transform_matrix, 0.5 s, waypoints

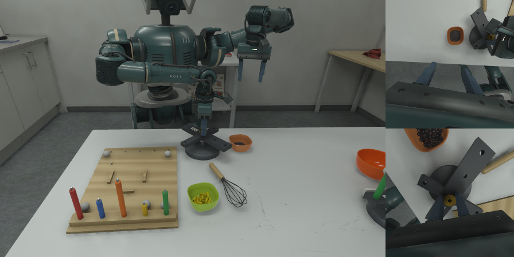R 396 41 839, 0 0 -100, 94 -34 0, 27. L 380 228 1020, 0 0 -100, -46 -89 0, 64. Base. Camera 1106 -262 1265, -83 30 -48, 34 94 1
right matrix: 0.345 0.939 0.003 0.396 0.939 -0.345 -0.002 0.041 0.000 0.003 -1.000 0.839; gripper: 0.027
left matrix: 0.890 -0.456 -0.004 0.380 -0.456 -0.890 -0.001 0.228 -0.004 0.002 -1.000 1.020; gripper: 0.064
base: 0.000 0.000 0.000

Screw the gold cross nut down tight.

right matrix: 0.988 0.156 0.002 0.395 0.156 -0.988 -0.003 0.039 0.001 0.003 -1.000 0.839; gripper: 0.016
left matrix: 0.890 -0.456 -0.004 0.379 -0.456 -0.890 0.000 0.228 -0.004 0.002 -1.000 1.020
